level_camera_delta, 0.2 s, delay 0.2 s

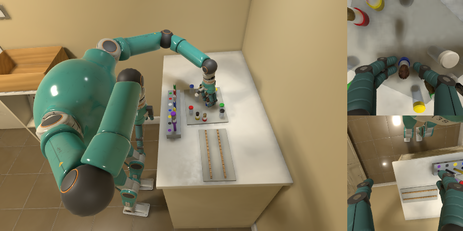R -147 592 450, 0 100 0, 10 0 100, 126, tips 0 -75 146, 12 74 147, -12 74 147. L 129 837 833, 0 100 0, -52 0 85, 32, tips 0 25 145, 12 -24 146, -12 -24 146. Base. Camera 1670, -6 75 66, 100 7 0

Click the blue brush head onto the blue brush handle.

R500500500 L500500500500500500490t500495500i500505500m500506500 B500500500
